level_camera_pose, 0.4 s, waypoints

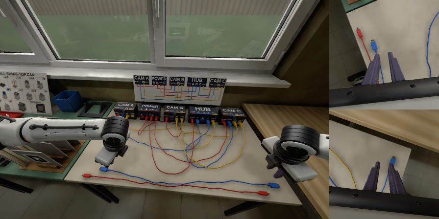R 445 479 176, 39 92 5, 11 1 -99, 23. L -228 479 231, -37 92 13, 33 -1 95, 23. Base. Camera 567, 0 65 76, 100 0 0
R611620294539592505511501401023 L443620308463592513533499595023 B500500500

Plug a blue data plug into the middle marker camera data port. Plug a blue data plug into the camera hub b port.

R613628287539592496491500400023 L433628303461592506516500599023
